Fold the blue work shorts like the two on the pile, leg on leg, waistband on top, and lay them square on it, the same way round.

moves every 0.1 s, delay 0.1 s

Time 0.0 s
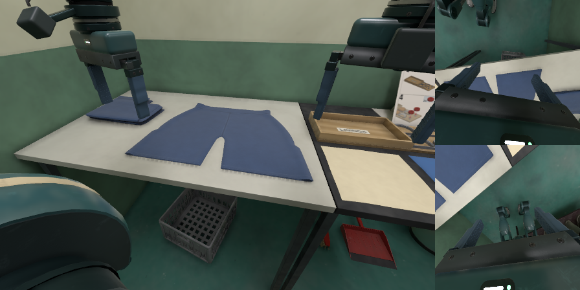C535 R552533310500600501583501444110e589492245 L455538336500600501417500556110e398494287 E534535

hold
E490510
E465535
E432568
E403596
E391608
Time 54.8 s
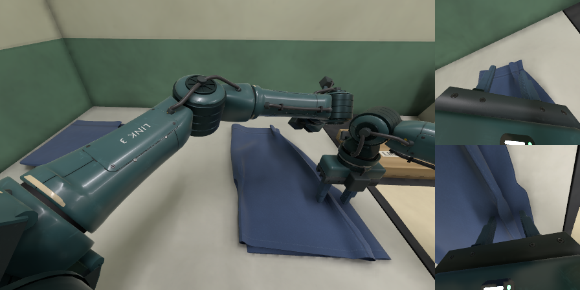C537 R571598323500600500600500493046e612539260 L558575387488555583578557473050e492534324 E526537

R502500500
R502501500500500500488
hold
R501500500500500500489
R501500500
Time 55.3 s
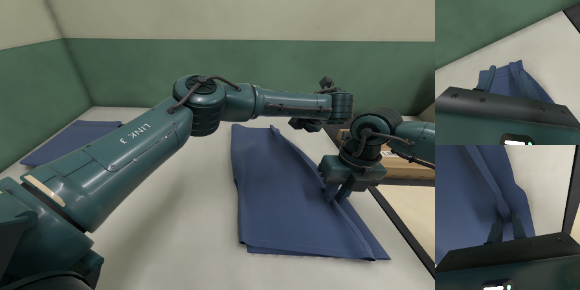C537 R572598323500600500600500493019e612539260 L558575387488555583578557473050e492534324 E526537

R502500500500500500494
R502500500500500500494
hold
hold
hold
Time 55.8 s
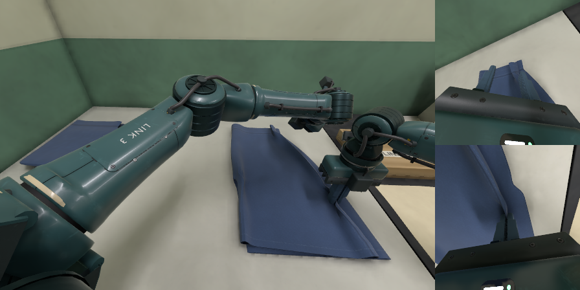C537 R573598323500600500600500493003e613539259 L558575387488555583578557473050e492534324 E526537

hold
R502500499
R504501499
R506501499
R507501500
R508500500
R508501499
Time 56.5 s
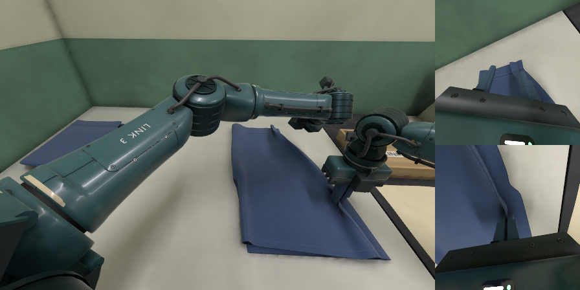C537 R575598323500600500600500493003e613539258 L558575387488555583578557473050e492534324 E526537

R508501499
R508501499
R509501499
R508501499
R507501499
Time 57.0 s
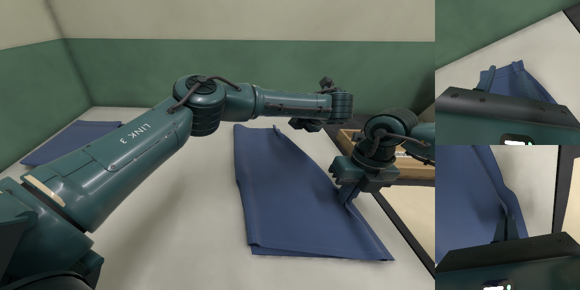C537 R579598323500600500600500493003e615539257 L558575387488555583578557473050e492534324 E526537

R505501500
R503501500
hold
hold
R502500500500500500507
R504500500500500500516
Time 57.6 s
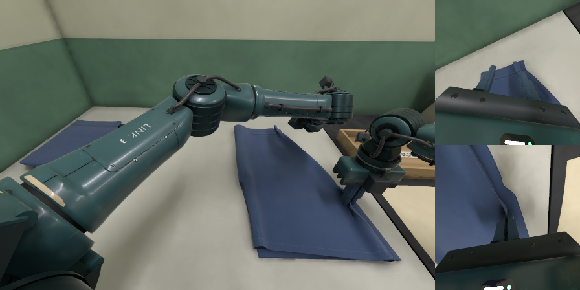C537 R581598323500600500600500493003e616539256 L558575387488555583578557473050e492534324 E526537

R505499500
R504499500500500500515
R503498500
R504498499500500500507
R504494499
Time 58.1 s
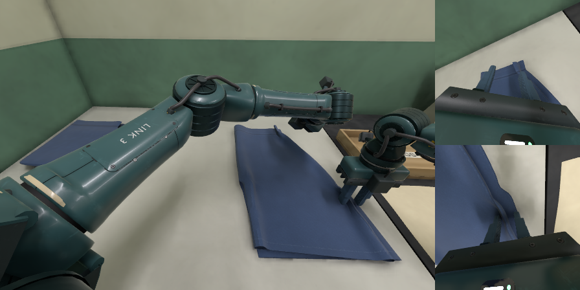C537 R583598322500600500600500493028e616539255 L558575387488555583578557473050e492534324 E526537

R505490498500500500509
R506485498
R507483497500500500510
R507482497
R508483497500500500508
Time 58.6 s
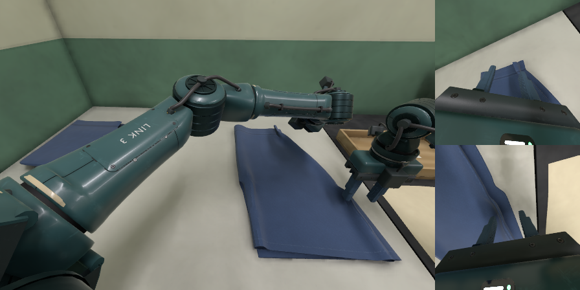C537 R586592321500600500600500493052e617537253 L558575387488555583578557473050e492534324 E526537

R507484498
R505487498
R503493499
hold
R500500500
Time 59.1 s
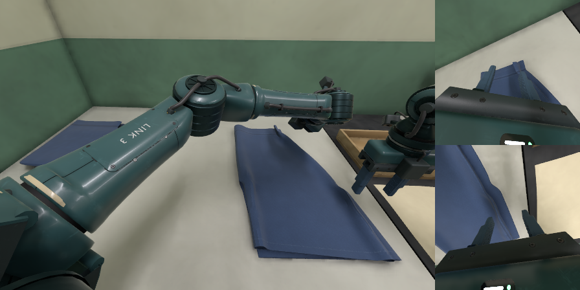C537 R589585320500600500600500493060e619534251 L558575387488555583578557473050e492534324 E526537

hold
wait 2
L495502506499501498503
L489505513499501496507
L482508519498502494500
L481510521497502493506
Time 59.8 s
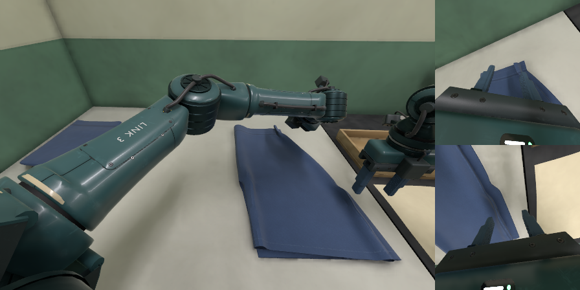C537 R589585320500600500600500493060e618534251 L556576390490556582579555472057e489535326 E526537

L479509523497502492500e472500513
L479510523497503492504
L478509523497503492500
L479510522497502492503
L482507520497502493500
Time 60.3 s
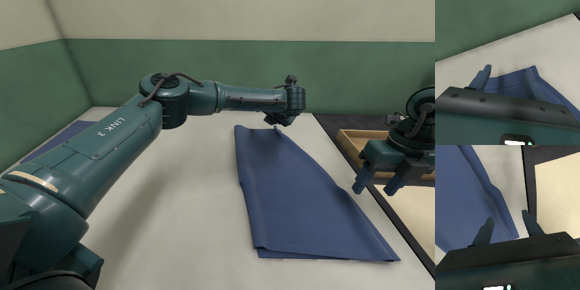C537 R589585320500600500600500493060e619534251 L545581401501561579584542466067e474536333 E526537

L487506515498502495500
L493508510499501497500
L500512505
L503514503
L504515503
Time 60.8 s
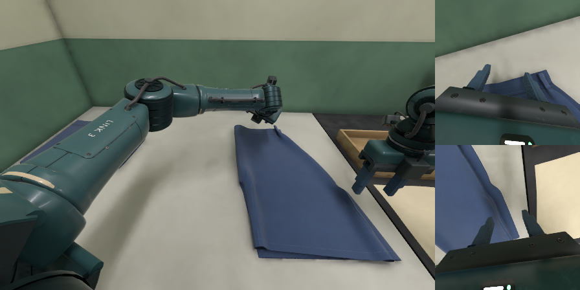C537 R589585320500600500600500493060e619534251 L540585408508563577586534463070e467539334 E526537

L504515503
L504512502
L504507501
L506503500
L509500499
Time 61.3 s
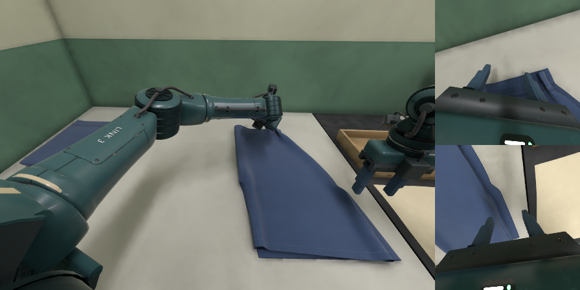C537 R589585320500600500600500493060e619534251 L542592409508563577586534463070e471543334 E526537

L510500499
L511500499
L511500499
L512500499
L512500499
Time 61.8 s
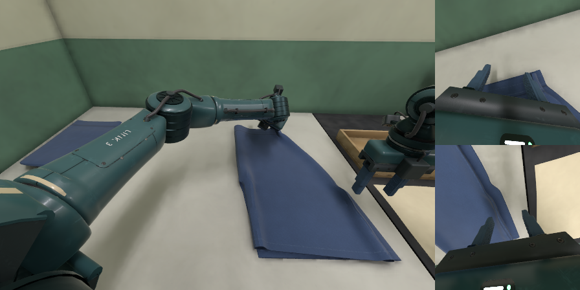C537 R589585320500600500600500493060e618534251 L547592409508563577586534463070e477544332 E526537

L512500499
L512500499
L513500499
L513500499
L511500499
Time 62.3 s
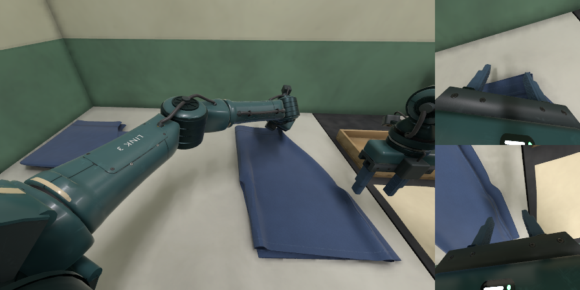C537 R589585320500600500600500493060e619534251 L553592409508563577586534463070e484545328 E526537

L510500500
L509500500
L507499499
L504493496
L502485493
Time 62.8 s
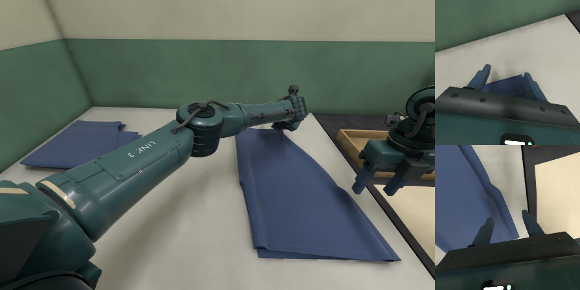C537 R589585320500600500600500493060e618534251 L558592408508563577586534463070e491547325 E526537

L501478490
L501475488
L500476488e490481505
L500481490
L500489495
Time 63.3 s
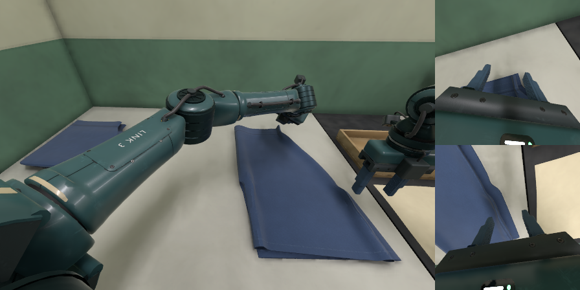C537 R589585320500600500600500493060e619534251 L559582403508563577586534463070e487540327 E526537

hold
hold
hold
R499500501500502500500 L498500496500497499500
R498501502499505501503 L495501493499493498500
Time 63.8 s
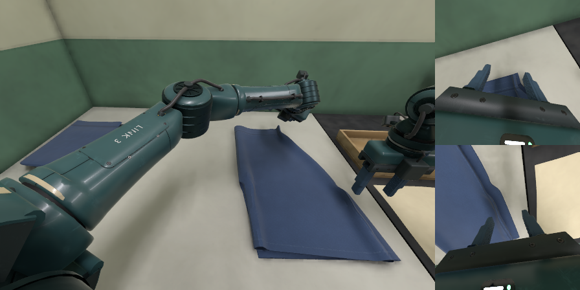C537 R589586320500600500600500492060e619534251 L559579402508563577587534464070e486538328 E526537

R498501503499507501500 L494501492499491497500
R497501504499508501500 L493502491499490496503
R497501504498508502500 L492502489499489496500
R497501504498509502500 L491503489498488496500
R497502504498510502500 L491503488498487496500
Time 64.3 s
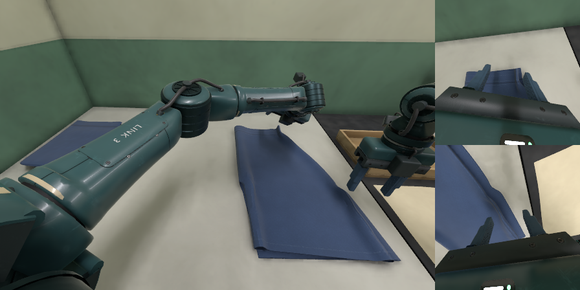C537 R588586322497600498598502479063e617535253 L555580397498564577594528479070e486538328 E526537

R496502505499510502503 L491503487498487496504
R495502505498510502500 L490503486498486496500
R496501505498511502500 L490503485498485495500
R496501505498512502500 L489503484498485495500
R495501506498512502504 L489503484498484495503
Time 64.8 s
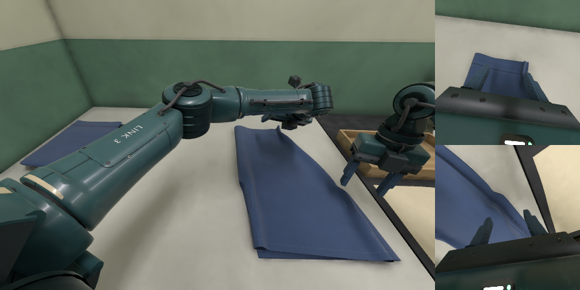C537 R586587325493600495592505461066e615536256 L550582390485568572598519502074e486538327 E526537

R495502506498512502500 L489504484498484495500
R495502506498513502500 L489504483497483495500
R495502506498513502500e495498506 L488504482497483495500
R495501506498513502504 L489504482498483494500
R496501507498513502500 L488504482498483494500
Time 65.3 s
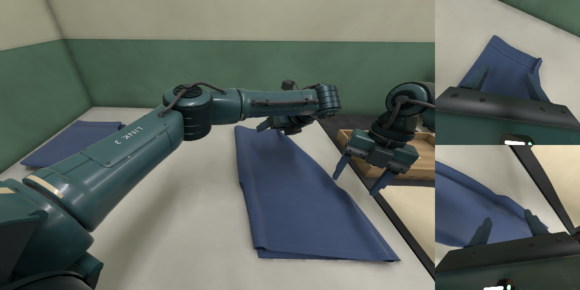C537 R583588328488599493580506441074e613536259 L544583381472573563595511530077e487539327 E526537

R495502507498513503500e496501503 L488504482497482495504e499500500
R494502507498514502500e495502506 L488504481497482495500
R495501507498514502504 L489503481498482494500
R494501506498514502500 L489503481498482494500
R495502506498514503500 L489504481497482494500e495501502
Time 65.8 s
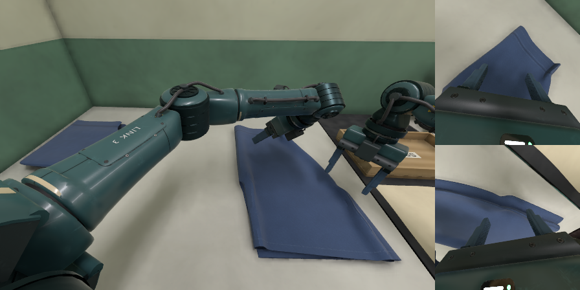C537 R580588331482598493563507423078e610536262 L538585371462579549581503558081e485540328 E526537

R495502507498513503500 L489504481497483495500e495498503
R495502507498513503503 L489503482498483495504
R495502507498513502500 L490504482498483494500
R495503506498513502500 L490506482497483494505
R495501507498512502500 L490503482497483495500
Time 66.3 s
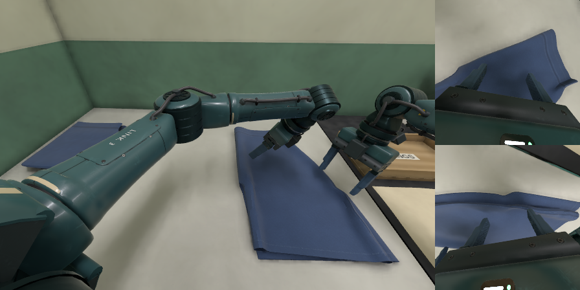C537 R578591335475597495542506410081e608538264 L533589362458585533559498581086e482543330 E526537

R495501506498512502504 L490503482498484495500
R496502506498512502500 L491504483498484495500
R496502506498512502500 L492503484498485495500
R496501506498511502500e498501501 L492503485498485495500e490465502
R496501505498510502503e498504502 L493503486498486496503e491463501
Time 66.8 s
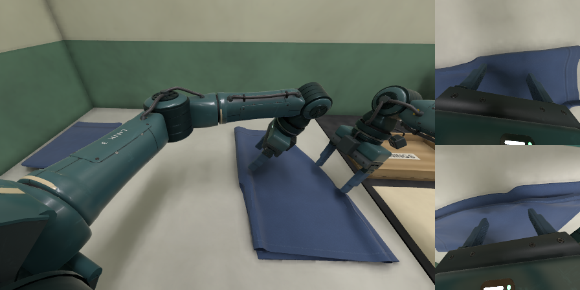C537 R575591338470595497522503402085e607539266 L528590352459590517534497594086e476544332 E526537

R497501505499510502500 L492501487498486496500e490477501
R497501506499509502500 L494502486497488496500e489490502
R497501505499509501500 L494502488498489496500e489487501
R496501504499508501500 L495502489498490496500e491489501
R497501503499507501500 L495502490499490497500e490494501
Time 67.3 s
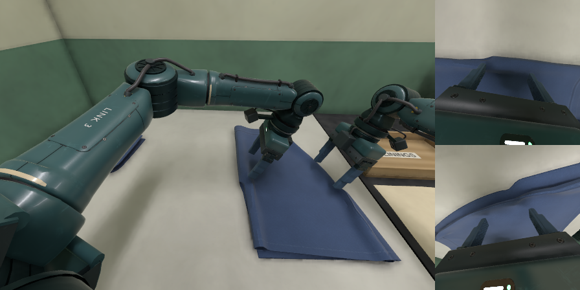C537 R574590340467594500505501400088e606539267 L525590346463593506512499599089e471530333 E526537

R498501503499506501503 L496501492499492497500e491498502
R499500502499504501500 L498501495499495498500
R499500501 L499500498
hold
R500500500500500500503
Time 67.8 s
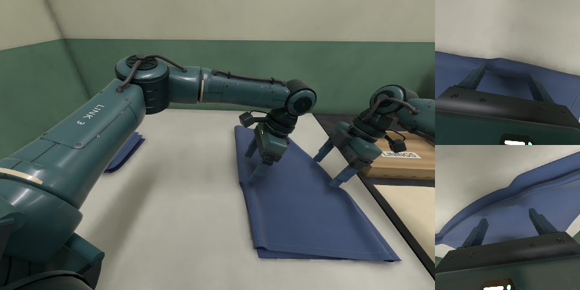C537 R573591341466594501497500400088e605540267 L523591343466594501502500600089e467528333 E526537

R500500500500500500503 L500500500
hold
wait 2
R499502500 L500502500
R498504499 L500505500
R497507499 L500507499
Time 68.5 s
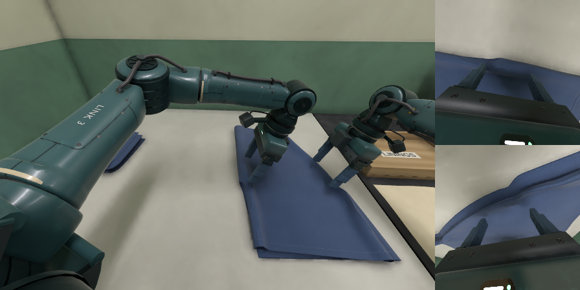C537 R572591342466594501497500400091e605540267 L523591343466594501502500600089e467529333 E526537

R498508499 L500508499
R497508499 L499508499
R496508499 L499509499
R496508499 L499509499
R497508499 L500508499
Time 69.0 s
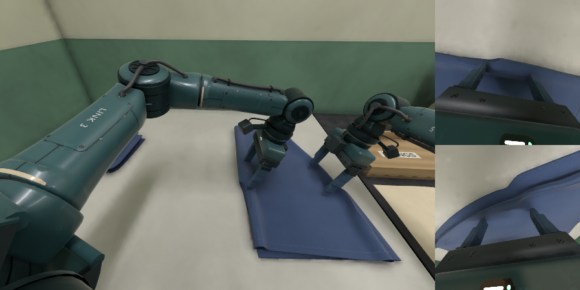C537 R571595341466594501497500400091e605542267 L523595342466594501502500600089e467531334 E526537

R498507499 L500507499
R498505499 L500506499
R498503499
R499501499500499500497
R500500500500499500509
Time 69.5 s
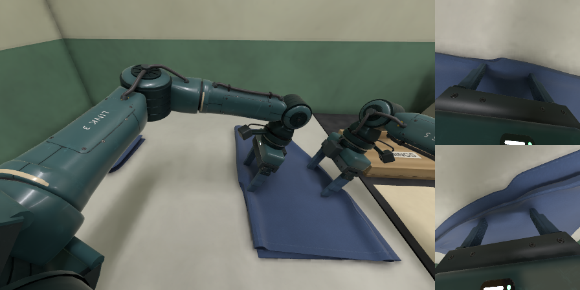C537 R570598340466594501497500400091e605543267 L523598342466594501502500600089e468533334 E526537

R500500500500500500500
hold
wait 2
R500502500 L500502500
R500504500 L500504500
R500504500
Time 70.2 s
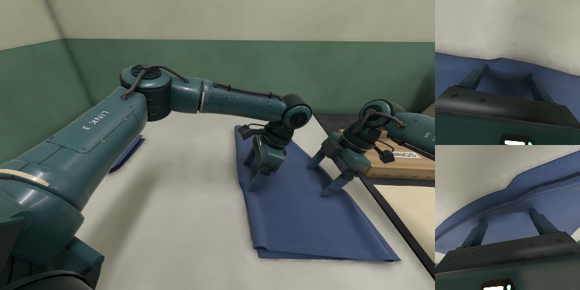C537 R570598340466594501498500400090e605543267 L523598342466594501502500600089e468533334 E526537

hold
hold
L500502500
L500504500
hold
L500502501
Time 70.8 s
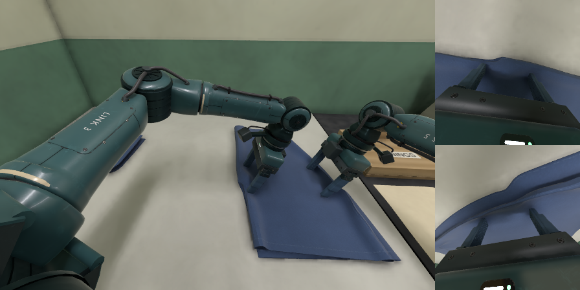C537 R570598341466594501498500400090e606543267 L523600342466594501502500600089e468534334 E526537

hold
hold
L500502500
L500503500
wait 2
R500503500500500500495 L500502501500500500496
hold
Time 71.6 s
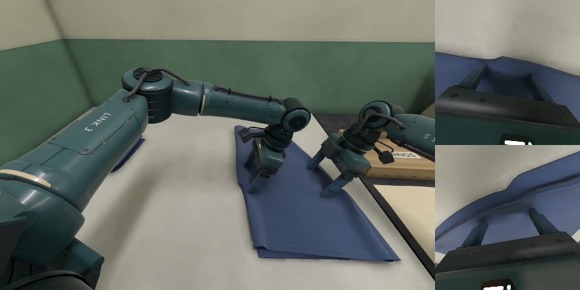C537 R570598341466594501498500400090e606544267 L523600342466594501502500600089e468534334 E526537

R500503500499500500500
hold
hold
hold
R500503499499500500494 L500502500500501500495
hold
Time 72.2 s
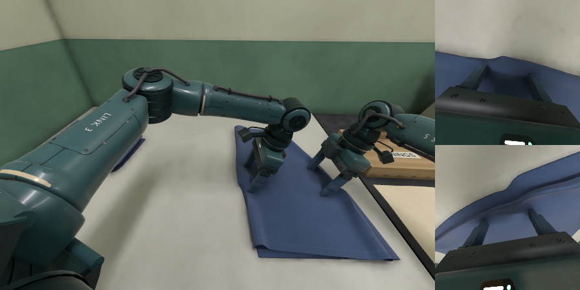C537 R570598341466594501498500400085e605544267 L523600342466594501502500600085e468534334 E526537

L500502500500500500497
hold
R500503500499500500495 L499502500500500500497
hold
hold
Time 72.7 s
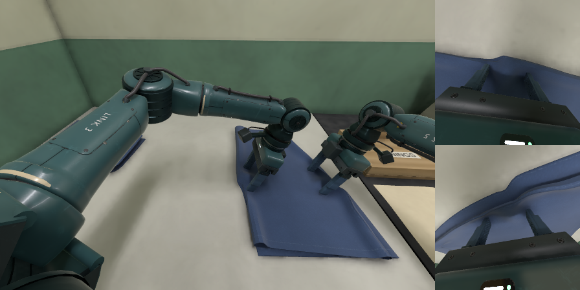C537 R570598341466594501498500400075e605544267 L523600342466594501502500600075e468534334 E526537

hold
R500503499500500500495 L500502500500500500495
hold
hold
L500502500500500500497
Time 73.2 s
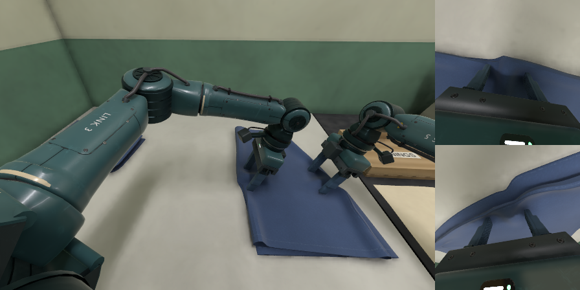C537 R570598341466594502498501400070e606544267 L523600342466594501502500600070e468534334 E526537

R500503499499500500495 L500502500500500500495
hold
L499502500500500501497
hold
R500503500499500500495 L500502500500500500497
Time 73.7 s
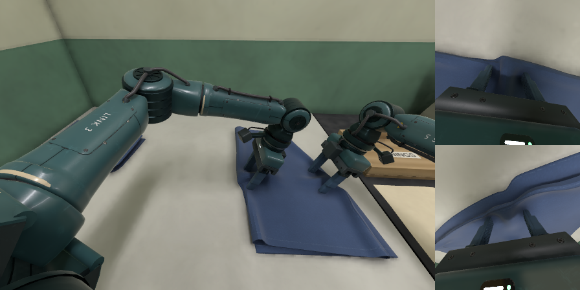C537 R570598341465594502498501400065e606544267 L523600342466594501502500600063e468534334 E526537

hold
R500503500499500500497
hold
R500503499499500500497 L499502500500501500495
hold
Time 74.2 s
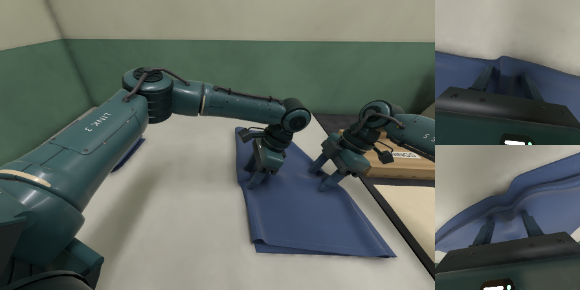C537 R570598341465594501498500400055e605544267 L523600342466594501502500600056e468534334 E526537

R500503499499500499497 L500502501500500500497
hold
R500503499500500500497 L500502500499500500497
hold
L499502500500500500500
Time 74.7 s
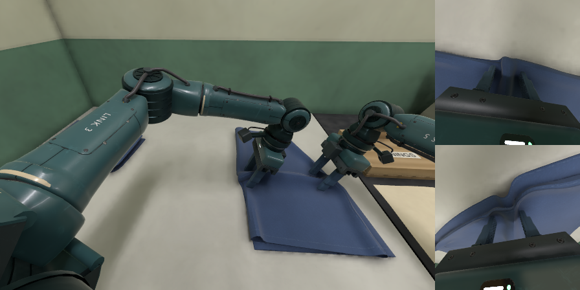C537 R570598341466594502497501400050e606544267 L523600342466594501503500600050e468534334 E526537

hold
R500503499499500500495 L500502500500500500495
hold
L500502500500500501497
hold
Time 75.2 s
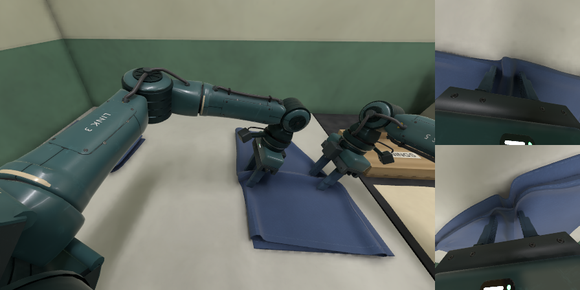C537 R570598341466594502497501400045e606544267 L523600342466594501503500600043e468534334 E526537

R500503500499500500495 L499502500500500500497
hold
hold
hold
R500504499499500500495 L500502500500500500495
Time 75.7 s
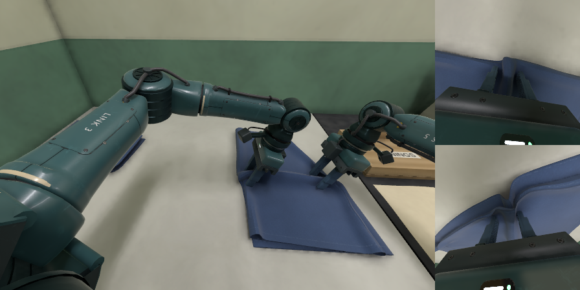C537 R570598341465594501497500400041e605544267 L523600342466594501503500600040e468534334 E526537

hold
R500504499499500499497 L500503500500500500497
hold
R500503499500500500497 L500502501500500500497
hold
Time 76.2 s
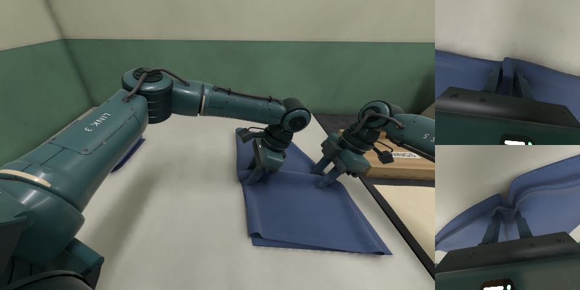C537 R570599341466594501497500400031e605544267 L523600342466594501503500600030e468534334 E526537

R501504500
R501504500499500500497 L499503500
R500504500499500500494 L499503500500500500495
hold
L500502501500500501497
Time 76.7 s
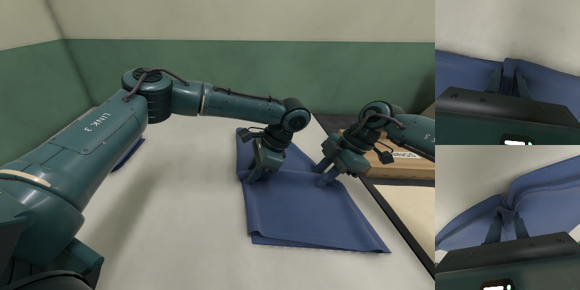C537 R570599341465594502497501400026e606544267 L523600342466594501503500600026e468534334 E526537

hold
R501504499499500500493 L499503500500500500495
L499503500
hold
hold
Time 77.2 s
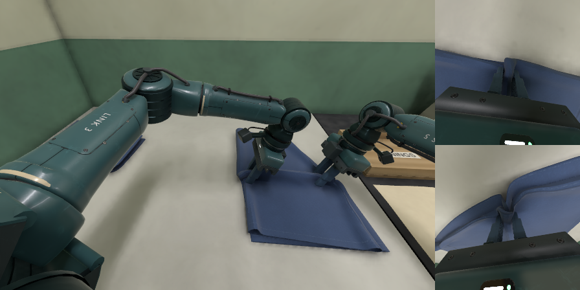C537 R570598341465594501497500400020e606544267 L523600342466594501503500600019e468534334 E526537

R500504500499500499490 L499503501499500501490
hold
L499503500500500500500
R501504499
R501504499500500500494 L499503501500500500494
